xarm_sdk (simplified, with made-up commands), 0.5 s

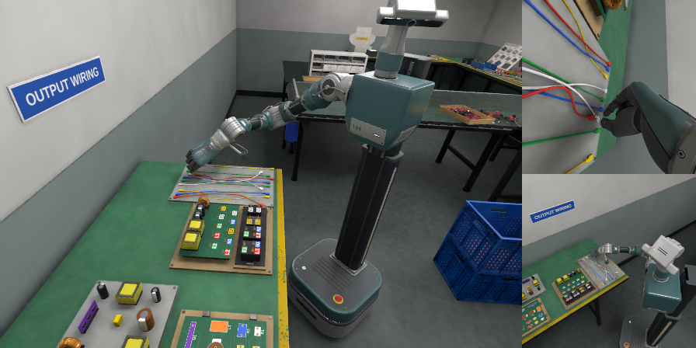R 548 -407 843, 25 -59 -77, 92 38 1, 0, tips 15 38 125, 17 56 126, 6 43 74, -10 40 66, -22 39 60. Base. Camera 942 457 1425, -55 -64 -54, -78 62 5
arm.set_servo_cartesian([548.3, -407.4, 842.8, 179.4, 40.0, 112.1])
arm.set_gripper_position(0)
arm.move_thumb(15.1, 37.6, 124.6)
arm.move_index(16.6, 55.8, 125.6)
arm.move_middle(6.2, 43.5, 74.2)
arm.move_ring(-9.7, 39.8, 65.8)
arm.move_little(-21.6, 39.0, 59.7)
base.move(0.0, 0.0, 0.0)

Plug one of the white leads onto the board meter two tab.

arm.set_servo_cartesian([538.5, -401.6, 837.2, 192.4, 38.2, 131.4])
arm.move_thumb(15.3, 37.3, 124.5)
arm.move_index(16.6, 56.0, 125.7)
arm.move_middle(6.2, 43.5, 73.8)
arm.move_little(-21.4, 39.1, 59.8)
base.move(0.0, 0.1, 0.0)
